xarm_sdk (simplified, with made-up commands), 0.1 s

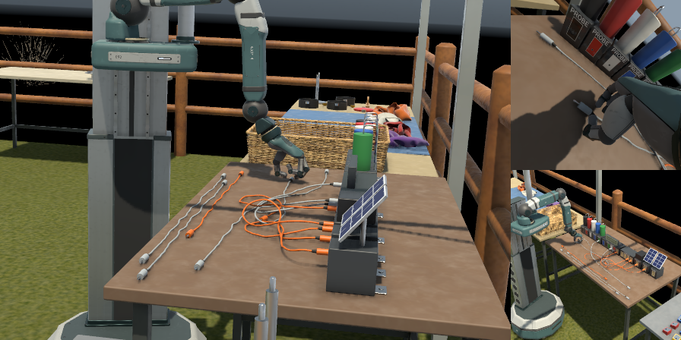R 204 489 10, -3 1 -100, 36 93 0, 10, tips 18 29 106, 17 65 108, 7 43 74. Base. Camera 2352 84 498, -97 13 -21, 13 99 4
arm.set_servo_cartesian([204.3, 488.8, 10.4, -179.9, -2.1, 158.9])
arm.set_gripper_position(90)
arm.move_thumb(17.6, 29.2, 106.4)
arm.move_index(17.3, 65.5, 108.2)
arm.move_middle(6.6, 43.3, 74.1)
base.move(0.0, 0.0, 0.0)

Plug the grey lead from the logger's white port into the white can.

arm.set_servo_cartesian([198.2, 490.8, 2.2, -179.9, -2.1, 159.4])
arm.set_gripper_position(89)
arm.move_thumb(17.6, 29.3, 106.3)
arm.move_index(17.1, 65.3, 108.1)
arm.move_middle(6.6, 43.8, 73.5)
